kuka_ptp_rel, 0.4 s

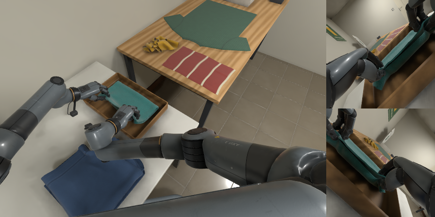R joints 42 -8 -83 54 -10 -101 116, 525 75 854, 28 -31 -91, 75 -52 41, 0, tips 14 43 121, 25 58 125, 6 61 125, -13 53 121. L joints 35 41 -37 61 116 -43 -82, 666 205 856, 27 -32 -91, -45 79 -41, 0, tips 21 -42 122, 25 -61 126, 6 -57 125, -13 -50 121. Torso joints 756. Base. Head -9 56. Camera 121 -11 1499, 55 -9 -83, -16 -99 0

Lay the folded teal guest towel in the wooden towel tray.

R: PTP_REL {A1 2.51, A2 -0.89, A3 -5.10, A4 -1.54, A5 4.60, A6 -1.16, A7 3.11}
R: SET_thumb({thumb_x -2.0, thumb_y -11.9, thumb_z 8.0})
R: SET_index({index_x 1.0, index_y 7.0, index_z 4.0})
R: SET_middle({middle_x 0.0, middle_y 2.3, middle_z 1.6})
R: SET_ring({ring_x 0.1, ring_y 2.4, ring_z 0.1})
L: PTP_REL {A1 -1.65, A2 -0.53, A3 2.56, A4 -0.61, A5 2.00, A6 -1.00, A7 -3.95}
L: GRIP(0.5)
L: SET_thumb({thumb_x -1.9, thumb_y 11.6, thumb_z 8.0})
L: SET_index({index_x 1.0, index_y -6.5, index_z 4.5})
L: SET_middle({middle_x 0.0, middle_y -3.9, middle_z 2.2})
L: SET_ring({ring_x 0.1, ring_y -3.2, ring_z 0.0})
SET_torso({t1 1.2})
